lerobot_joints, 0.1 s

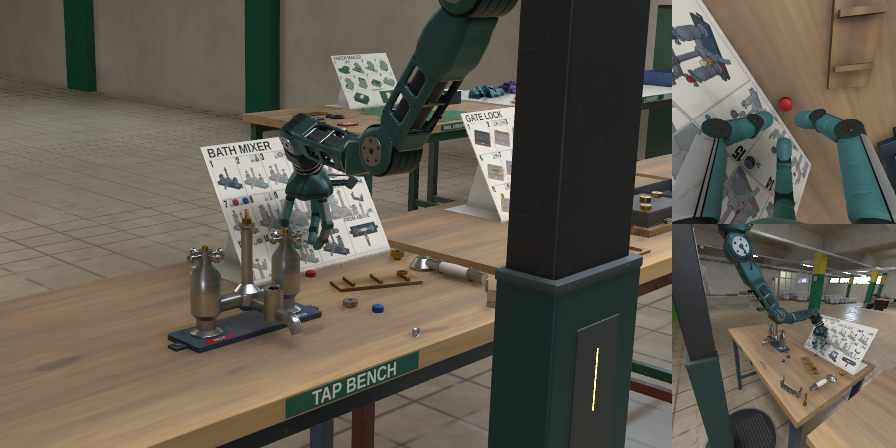R joints 5 28 68 -33 -73 -123, 566 -100 935, -1 0 -100, -51 86 1, 29, tips 0 -23 152, 20 11 152, -20 12 152. Torso joints 825. Base. Camera -918 1283 1465, 69 -68 -24, -70 -72 1
{"j1.pos": 5.1, "j2.pos": 27.8, "j3.pos": 68.2, "j4.pos": -32.7, "j5.pos": -73.3, "j6.pos": -123.0, "grip.pos": 20, "thumb_x.pos": 0.0, "thumb_y.pos": -22.9, "thumb_z.pos": 152.4, "index_x.pos": 19.7, "index_y.pos": 11.4, "index_z.pos": 152.0, "middle_x.pos": -20.0, "middle_y.pos": 11.5, "middle_z.pos": 152.4, "t1.pos": 825.1, "forward.pos": 0.0, "left.pos": 0.0, "turn_left.pos": 0.0}

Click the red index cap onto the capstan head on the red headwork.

{"j1.pos": 5.2, "j2.pos": 26.2, "j3.pos": 63.3, "j4.pos": -34.6, "j5.pos": -67.9, "j6.pos": -118.0, "grip.pos": 20, "thumb_x.pos": 0.0, "thumb_y.pos": -23.0, "thumb_z.pos": 152.4, "index_x.pos": 19.1, "index_y.pos": 11.1, "index_z.pos": 152.7, "middle_x.pos": -20.4, "middle_y.pos": 11.3, "middle_z.pos": 152.3, "t1.pos": 825.2, "forward.pos": 0.1, "left.pos": 0.0, "turn_left.pos": 0.0}
